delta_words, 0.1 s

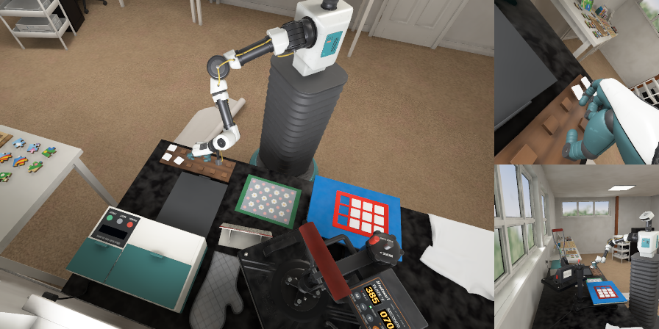R -194 1065 743, -18 98 12, -98 -18 1, 27, tips 17 18 107, 16 76 108, 6 43 74, -10 40 66, -21 39 60. Base. Camera 1124, 4 83 56, 100 -4 0

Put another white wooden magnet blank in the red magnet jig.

R left 49 down 2 away 23 cw 5 tipleft 1t500500500i500500500m500500500r500501500l500500500 B500500500
